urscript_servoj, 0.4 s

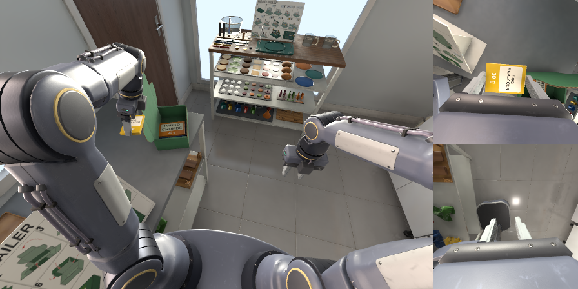R joints -5 10 5 117 -24 59 25, 364 -201 182, 0 0 -100, -1 -100 0, 40. L joints -43 22 -59 89 -19 75 93, 435 363 275, -6 31 -95, 98 20 0, 87. Torso joints 578. Base. Head 8 52. Camera 47 11 705, 61 9 -79, 14 -99 0
servoj([-0.0912, 0.1712, 0.0944, 2.0406, -0.4236, 1.0379, 0.4331]) # right
rq_move(162) # right
servoj([-0.7454, 0.3914, -1.0249, 1.5519, -0.3382, 1.3008, 1.6287]) # left
rq_move(52) # left
set_torso([0.578])
set_base([0.000, 0.000, 0.0000])
set_head([0.1411, 0.9060])

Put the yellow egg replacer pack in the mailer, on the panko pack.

servoj([-0.6693, 0.6359, -0.9191, 1.3809, -0.1721, 1.3344, 1.7305]) # left
rq_move(58) # left
set_base([0.000, 0.000, -0.0001])
set_head([0.1395, 0.9045])
